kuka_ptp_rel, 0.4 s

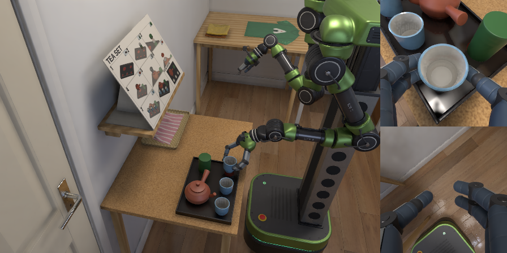R joints 38 -18 145 42 -97 93, 382 -359 151, 41 -29 -87, -57 -82 0, 28, tips 0 -23 146, 12 22 146, -12 22 147. L joints 4 -43 136 2 -33 116, 361 314 73, 49 59 -64, 77 -64 0, 49, tips 0 33 145, 12 -34 146, -12 -33 146. Torso joints 573. Base. Camera 314 1288 1070, 17 -75 -64, -98 -22 0

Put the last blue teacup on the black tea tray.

R: GRIP(28.0)
L: PTP_REL {A1 -0.03, A2 -0.13, A3 -0.51, A4 0.00, A5 0.65, A6 0.00}
L: GRIP(34.8)
